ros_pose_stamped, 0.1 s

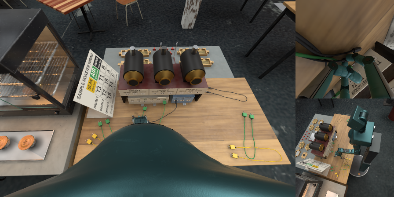R 406 41 8, 66 12 -74, 73 14 67, 20, tips 0 29 106, 10 6 149, -12 7 150. Base. Head -3 60. Camera 96 -3 852, 50 -2 -87, -5 -100 0
pose: {position: {x: 0.4057, y: 0.0414, z: 0.0084}, orientation: {x: 0.596, y: 0.719, z: 0.276, w: 0.230}}
gripper: {position: 0.0205}
thumb: {thumb_x: 0.0000, thumb_y: 0.0295, thumb_z: 0.1064}
index: {index_x: 0.0104, index_y: 0.0060, index_z: 0.1490}
middle: {middle_x: -0.0122, middle_y: 0.0071, middle_z: 0.1499}
base: {forward: 0.0000, left: 0.0000, turn_left: 0.000}
head: {pan: -0.050, tilt: 1.052}

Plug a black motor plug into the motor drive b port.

pose: {position: {x: 0.4056, y: 0.0414, z: 0.0077}, orientation: {x: 0.596, y: 0.719, z: 0.276, w: 0.229}}
gripper: {position: 0.0059}
index: {index_x: -0.0041, index_y: -0.0027, index_z: 0.1390}
middle: {middle_x: 0.0035, middle_y: -0.0018, middle_z: 0.1404}
base: {forward: 0.0001, left: 0.0000, turn_left: 0.000}
